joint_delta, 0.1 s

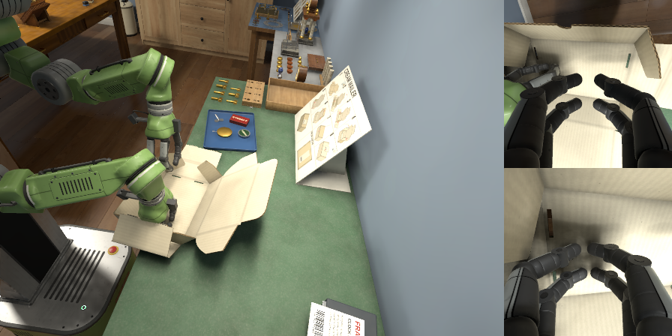R joints -15 -9 62 50 54 -124 -28, 504 -36 836, 1 20 -98, 3 98 20, 6, tips 19 -15 142, 18 7 143, -18 11 144, -18 -9 144. L joints -9 -23 87 53 67 -141 -29, 485 82 944, 8 -22 -97, 14 97 -21, 14, tips 18 15 147, 18 -15 147, -18 -16 147, -18 15 146. Torso joints 698. Base. Camera 716 -446 1495, 1 71 -70, 99 10 12

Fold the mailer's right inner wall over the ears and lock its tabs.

R501498484504493522486494t500504499i500486492m500483491r500515492 L499499496505495505498499t500500499i500500500m500500500r500500500 B500500500
